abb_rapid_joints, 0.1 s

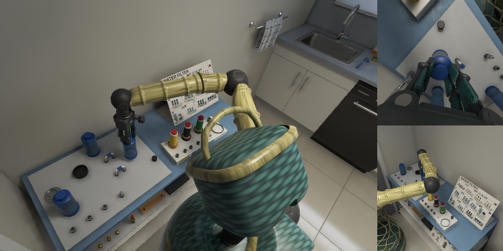R joints 104 22 82 106 102 84 -143, 654 84 184, 0 0 -100, -70 71 0, 35. Torso joints 553. Camera -1 203 986, 56 -39 -73, -46 -88 11
MoveAbsJ [104.2,22.1,82.1,105.5,102.1,84.4,-142.7], vmax, fine, tool0;
g_MoveTo 34.8;
Set_torso [552.9];

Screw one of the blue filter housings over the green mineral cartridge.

MoveAbsJ [106.0,25.4,82.7,105.5,103.9,86.1,-143.8], vmax, fine, tool0;
g_MoveTo 21.3;
